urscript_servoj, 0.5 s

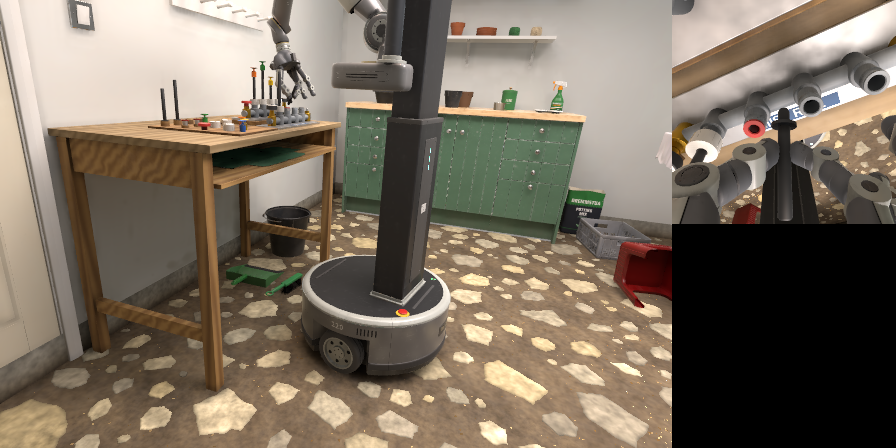R joints -30 41 -50 108 9 75 48, 504 -80 971, -26 1 -97, -24 -97 5, 5, tips 0 -15 175, 30 96 176, 0 13 176, -30 95 176. Torso joints 802. Base. Camera -606 1357 999, 49 -81 -32, -85 -52 5
servoj([-0.5173, 0.7192, -0.8784, 1.8764, 0.1626, 1.3073, 0.8374])
rq_move(246)
set_thumb([0.000, -0.015, 0.175])
set_index([0.030, 0.096, 0.176])
set_middle([0.000, 0.013, 0.176])
set_ring([-0.030, 0.095, 0.176])
set_torso([0.802])
set_base([0.000, 0.000, 0.0000])

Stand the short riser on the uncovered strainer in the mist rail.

servoj([-0.2439, 0.8904, -0.8060, 1.6563, 0.1265, 1.8879, 0.9957])
rq_move(255)
set_thumb([0.000, 0.005, 0.165])
set_index([0.030, 0.095, 0.176])
set_middle([0.000, -0.018, 0.160])
set_ring([-0.030, 0.094, 0.176])
